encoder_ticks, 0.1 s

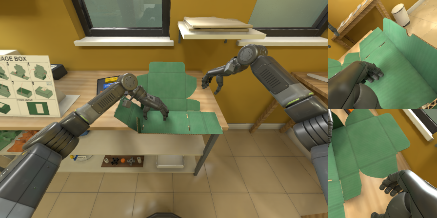R joints 89 36 -59 63 82 -73 -18, 674 -236 918, 1 0 -100, 77 64 0, 51, tips 15 14 124, 21 80 126, 4 80 125, -12 80 122, -28 82 109. L joints 77 22 -59 70 92 -79 -52, 569 44 817, 0 -1 -100, 3 100 -1, 79, tips 15 1 124, 21 -94 125, 4 -93 125, -12 -95 122, -28 -95 107. Torso joints 188. Base. Head 0 35. Camera 158 0 1275, 72 0 -69, 0 -100 0
3064,2461,1375,2769,2981,1218,1841,51,15,14,124,21,80,126,4,80,125,-12,80,122,-28,82,109,2923,2294,1376,2846,3094,1153,1458,79,15,1,124,21,-94,125,4,-93,125,-12,-95,122,-28,-95,107,188,0,0,2048,2049,2447

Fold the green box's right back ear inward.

3040,2463,1377,2766,2978,1238,1827,42,15,19,124,21,75,126,4,76,125,-12,75,122,-28,76,109,2919,2290,1370,2839,3090,1153,1456,79,16,-2,124,21,-94,125,3,-98,126,-13,-94,122,-29,-96,107,188,0,0,2048,2049,2447
